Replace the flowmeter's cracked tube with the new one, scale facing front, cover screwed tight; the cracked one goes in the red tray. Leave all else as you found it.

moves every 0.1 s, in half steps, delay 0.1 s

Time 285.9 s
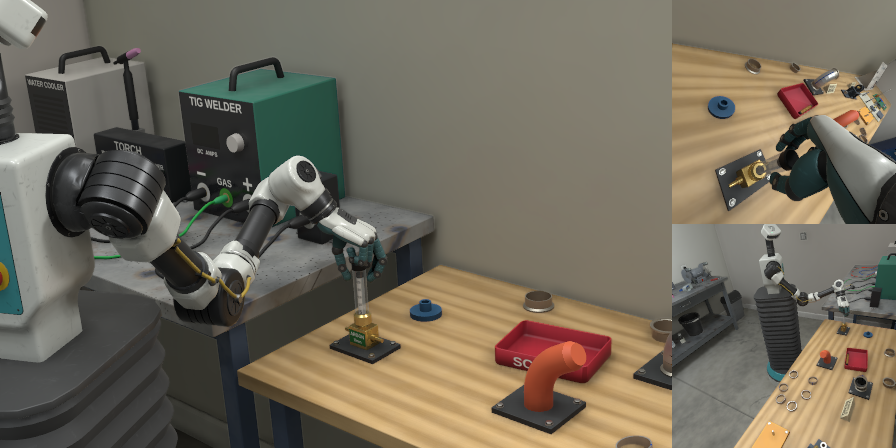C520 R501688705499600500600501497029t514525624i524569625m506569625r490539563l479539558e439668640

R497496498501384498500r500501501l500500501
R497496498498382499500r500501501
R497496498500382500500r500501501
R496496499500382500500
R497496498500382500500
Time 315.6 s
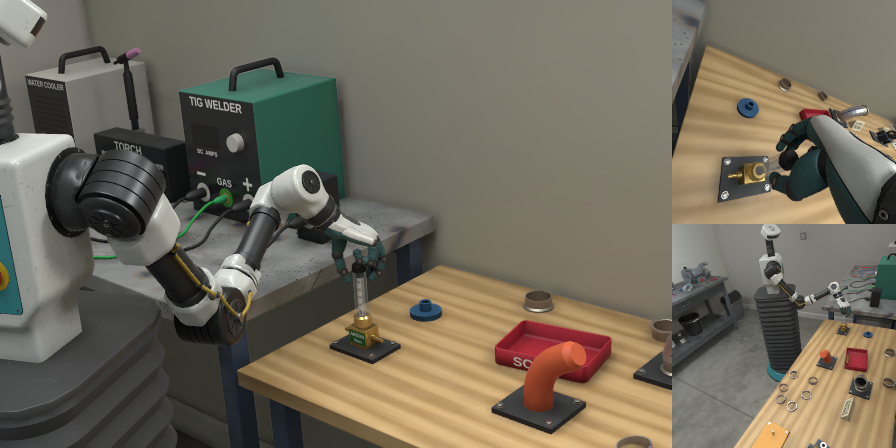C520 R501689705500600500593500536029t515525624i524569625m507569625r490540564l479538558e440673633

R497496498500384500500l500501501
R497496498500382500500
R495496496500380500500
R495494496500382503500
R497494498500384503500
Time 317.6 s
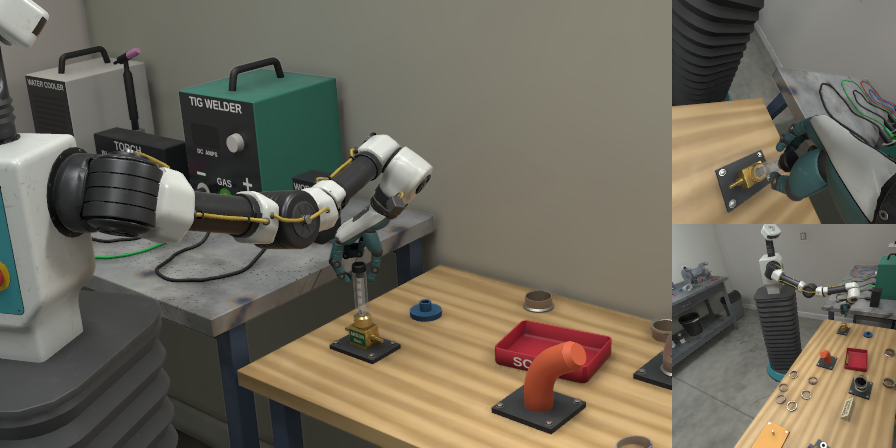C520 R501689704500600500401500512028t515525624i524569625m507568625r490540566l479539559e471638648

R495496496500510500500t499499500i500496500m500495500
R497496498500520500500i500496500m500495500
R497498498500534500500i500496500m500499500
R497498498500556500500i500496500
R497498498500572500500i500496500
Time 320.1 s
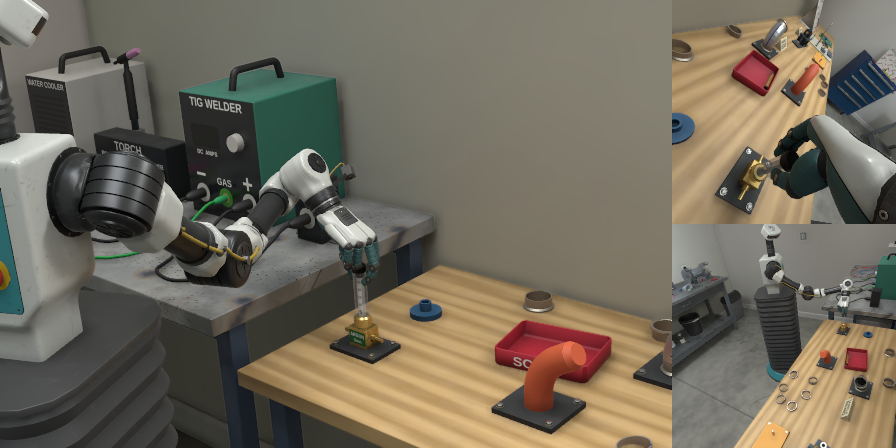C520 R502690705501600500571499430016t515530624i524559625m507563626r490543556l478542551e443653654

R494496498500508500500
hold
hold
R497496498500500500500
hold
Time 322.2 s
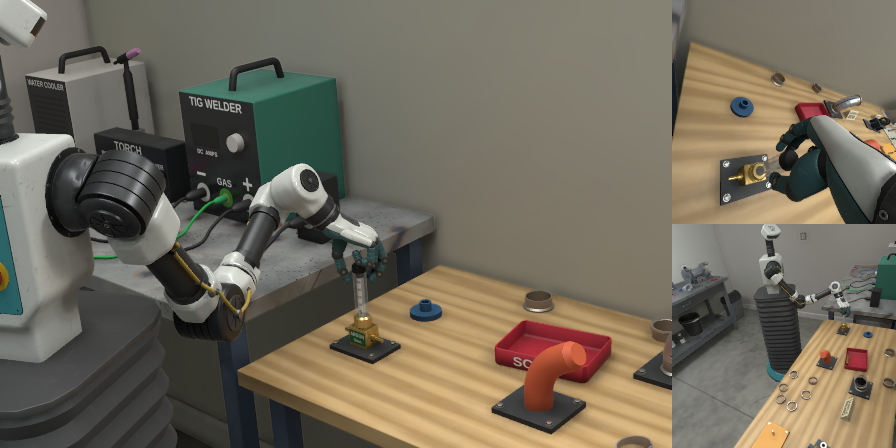C520 R501690705500600500596500526029t515525624i524569625m507569625r490540565l478539558e439671636

R497496498500384500500
R495496496500382500500
R495496496500380500500l501500500
R495496496502380501500
R497496498500382503500
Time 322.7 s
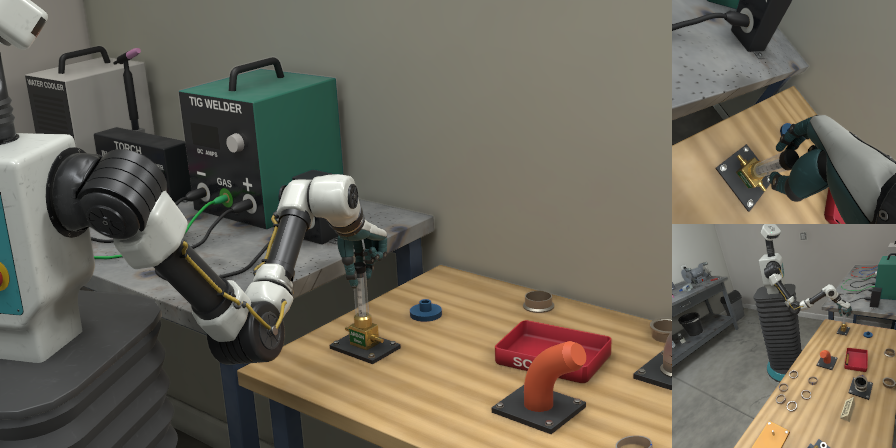C520 R500690704501600500521500598029t515525624i524569625m507569625r490540566l479539560e459673618

R498494499499382502500
R498494499499382502500
R498494499500382503500
R498496496500384503500
R497496498500396503500
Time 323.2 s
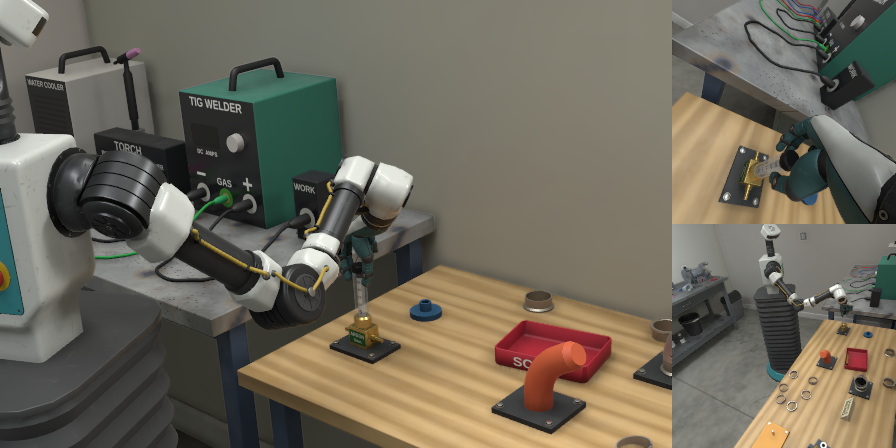C520 R500690704501600500437501578029t515525624i524569625m507569625r490540566l479539559e471662624

R497494498500406500500
R497494498500418500500
R495494496500434500500
R495494496500452500500
R495494496498474499500
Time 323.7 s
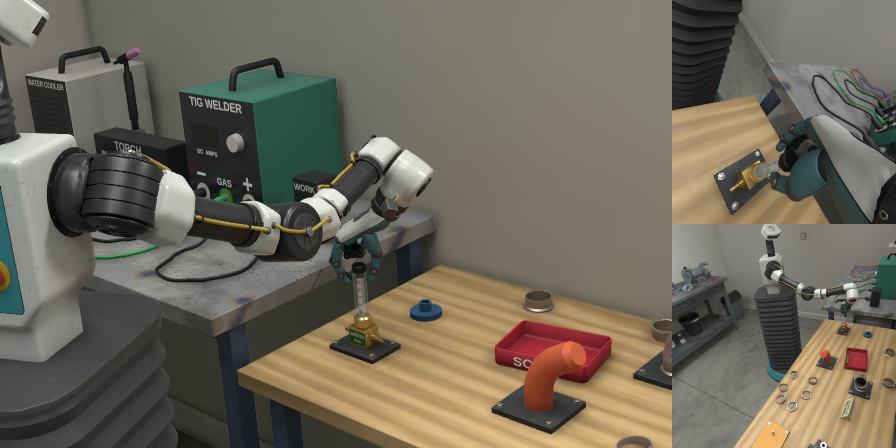C520 R500690704500600500402500519029t515525624i524569625m507569625r490540566l479539559e471643644

hold
hold
hold
R497496498501504498500t500501500i500498500m500498500
R497498498501506498500t500504500i500495500m500495500
R497498498500506500500i500495500
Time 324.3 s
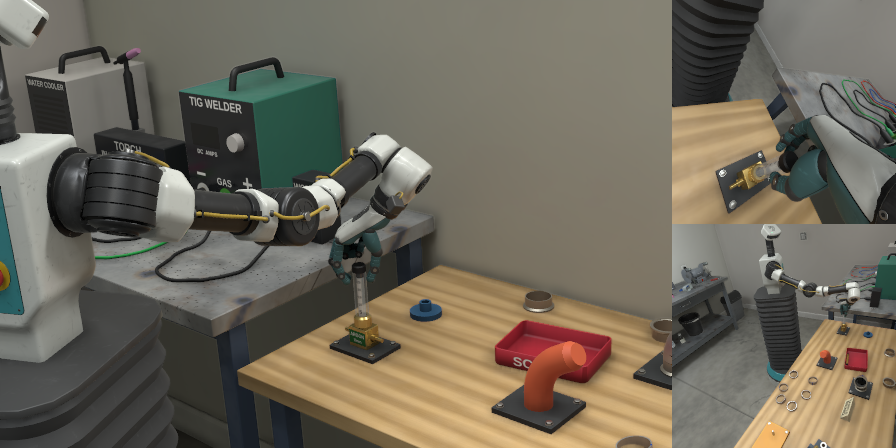C520 R500689704500600500401500513027t515525624i524568625m507568625r490540566l479539559e471639648

R497496498500510500500t500499500i500495500m500495500
R497496498500520500500i500495500m500495500
R497498498501534498500i500495500m500495500
R498498496501556498500i500495500m500500499
R498496496500576500500t500501500i500499500m500498499
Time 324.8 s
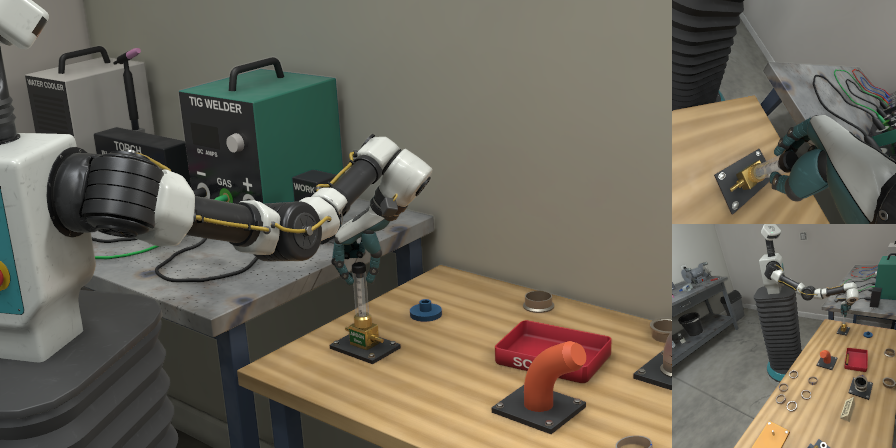C520 R500689704501600500403501526022t515525624i524561626m507563626r490540566l479539559e471644644

R500496497502590501500t501509498i499496498m499494498r500500499l500500499
R500496500502604501500t501517496i498492497m499490497r500500497l500500497
R500498500500616500500t502520494i498490496m499487495
R500498500501622498500t501518495r500500497l501500497
R500498500501622498500i498489496m499486494r500500497
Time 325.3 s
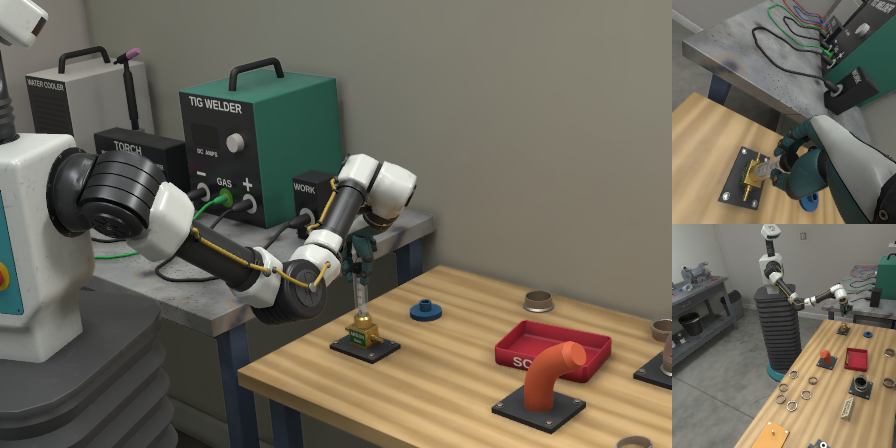C520 R500690704500600499458501591016t516530623i524559625m506563626r490540563l479539557e469666620

R500496500501620498500r500500497l501501498
R501496498501620498500t500518494r500500497l500501498
R501498498501622498500
R501498498500620497500r500501497l500500498
R501496498498620499500
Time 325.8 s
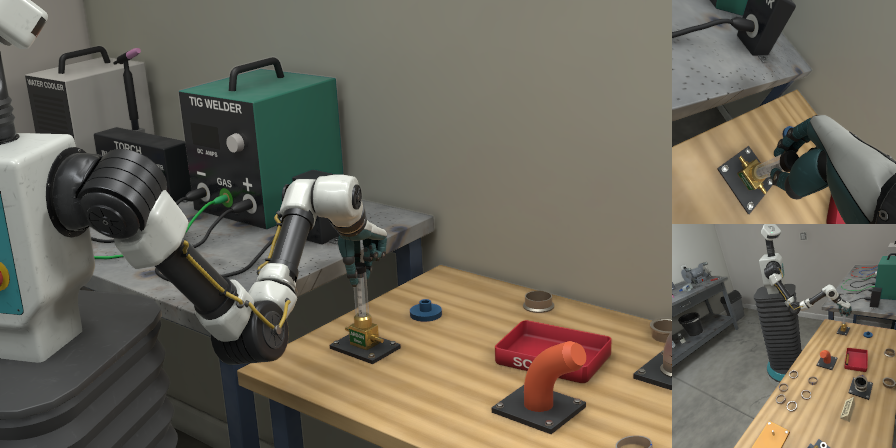C520 R500690705500600501546500589016t516530624i524559625m506563626r490540560l479540554e454675620

R502496497498620499500
R501496496498620499500r500501498l500501499
R501496496498620499500
R498496496498618499500
R498496496498620499500t498518494i498490497r499502499l500501499
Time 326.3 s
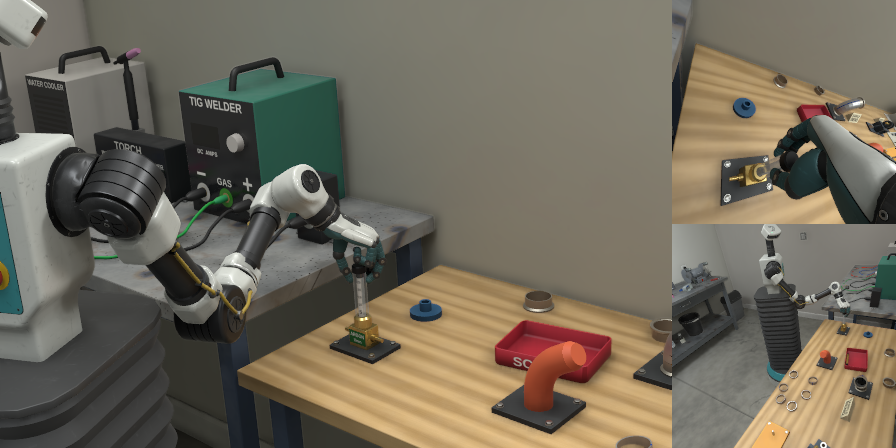C520 R501690705500600501600500499016t517529624i524558625m506562626r490542556l478541552e439668641

R498496496497616500500
R497496498499606502500
R495496496500582500500
R495496496500556500500
R494496495499528502500
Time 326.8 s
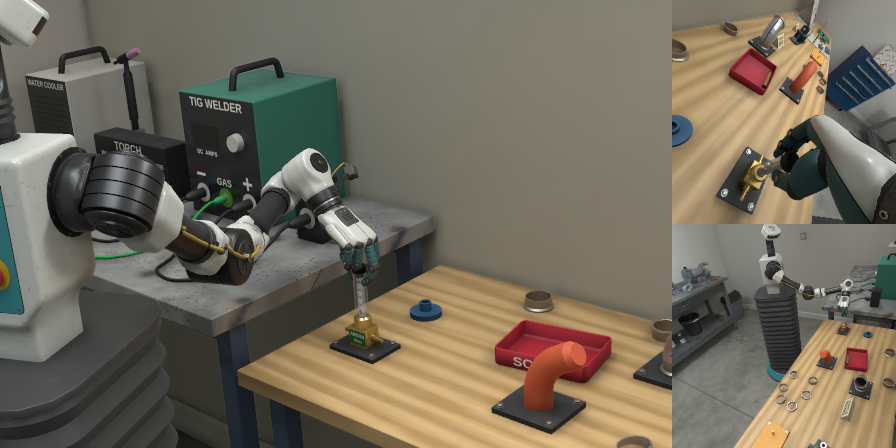C520 R502690705501600501569500428016t513529624i524557625m506563626r490543556l478542551e443652654

hold
Rt504519494i498493497
hold
R497496498500500500500
hold
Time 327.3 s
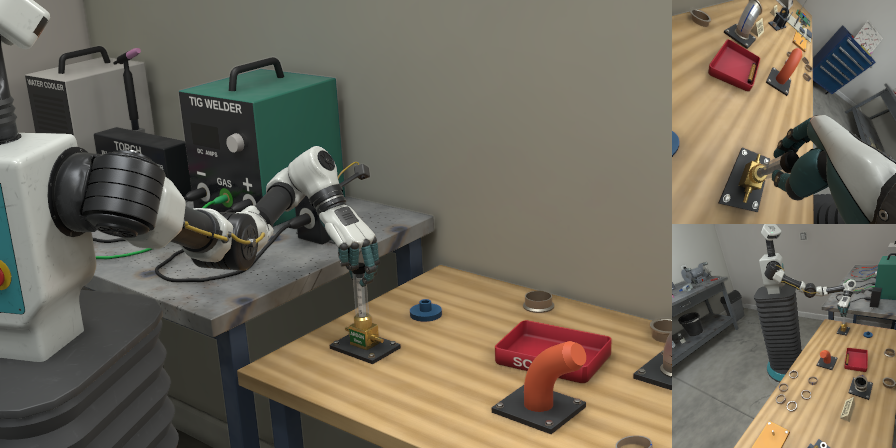C520 R502690705501600500559499420016t513529624i523557625m506563626r490543556l478542551e445649656

hold
hold
hold
R497496498500500500500
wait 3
R497496498500498503500t503512497i499496499m500492497
R495496496500494503500t500502500i500499500m500498500
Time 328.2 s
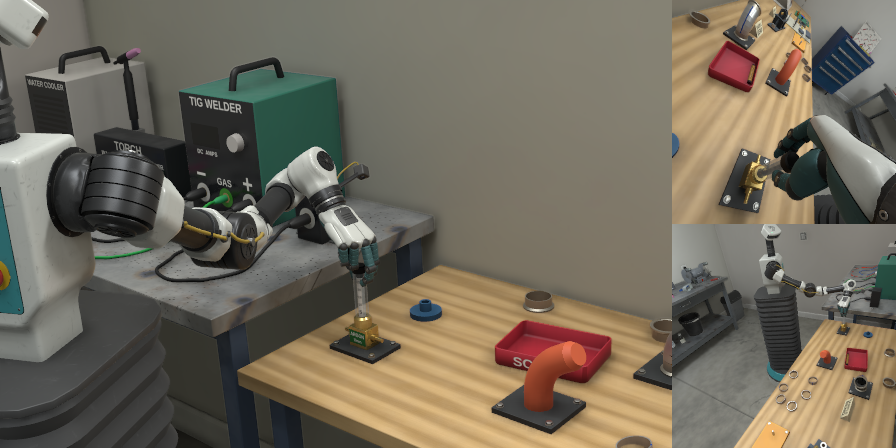C520 R502690705502600500559499419016t513529624i523557625m506563626r490543556l478542551e445648657

R495496496500492503500t500498500i500502500m500502500
R494498498500490503500t500497500i500503500m500504500
R494498498500480503500t500495499i500509499m500507499r500499501l500499501
R494498498500464503500t501495500i500511500m500505499r500499502
R494498498500434503500t501500500i500510500m500502499r500498506l501498505
